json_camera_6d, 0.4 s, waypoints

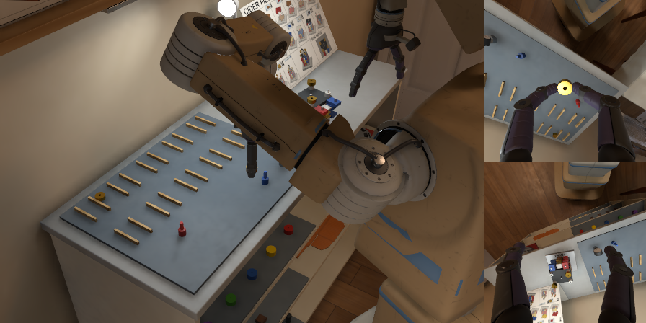R 311 -183 1207, 0 79 62, -84 34 -42, 126, tips 0 -74 146, 0 74 147. L 20 11 1121, -1 79 62, -1 62 -79, 19, tips 0 18 145, 0 -18 146. Base. Camera 871, 0 -78 -62
{"right": {"position": [0.311, -0.183, 1.207], "rotation": [0.542, 0.518, -0.661, -0.840, 0.339, -0.424], "gripper": 0.126, "thumb": [0.000, -0.074, 0.146], "index": [0.000, 0.074, 0.147]}, "left": {"position": [0.020, 0.011, 1.121], "rotation": [1.000, 0.012, -0.006, -0.012, 0.615, -0.788], "gripper": 0.019, "thumb": [0.000, 0.018, 0.145], "index": [0.000, -0.018, 0.146]}, "base": [0.000, 0.000, 0.000]}

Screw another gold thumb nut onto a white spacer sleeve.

{"right": {"position": [0.311, -0.183, 1.207], "rotation": [0.542, 0.519, -0.661, -0.840, 0.338, -0.424], "gripper": 0.126, "thumb": [0.000, -0.074, 0.146], "index": [0.000, 0.074, 0.147]}, "left": {"position": [0.046, -0.008, 1.147], "rotation": [0.957, -0.182, 0.224, 0.289, 0.593, -0.752], "gripper": 0.004, "thumb": [0.000, 0.009, 0.142], "index": [0.000, -0.004, 0.141]}, "base": [0.000, 0.000, 0.000]}
